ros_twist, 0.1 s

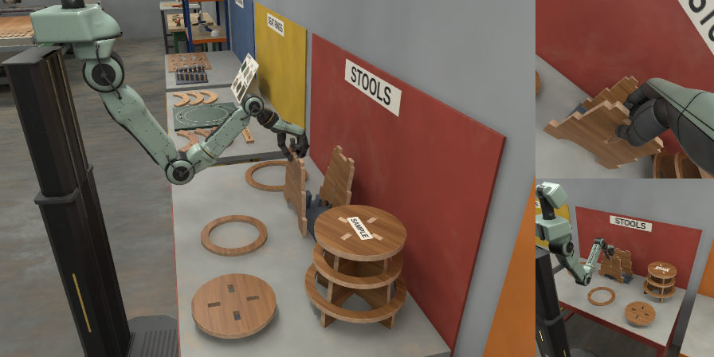R 684 119 276, 14 -10 -99, 98 14 13, 9, tips 20 39 148, 31 67 150, 8 68 150, -14 52 67. Base. Camera 483 -1381 976, 6 88 -46, 100 -8 -2

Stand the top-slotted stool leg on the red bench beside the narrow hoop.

twist: {linear: {x: 0.000, y: 0.000, z: 0.000}, angular: {x: 0.00, y: 0.00, z: 0.00}}
gripper: {position: 0.000}
thumb: {thumb_x: 0.000, thumb_y: 0.000, thumb_z: 0.000}
index: {index_x: 0.000, index_y: 0.000, index_z: 0.000}
middle: {middle_x: 0.000, middle_y: 0.000, middle_z: 0.000}
ring: {ring_x: 0.000, ring_y: 0.000, ring_z: 0.000}
cmd_vel: {linear: {x: 0.000, y: 0.000}, angular: {z: 0.00}}
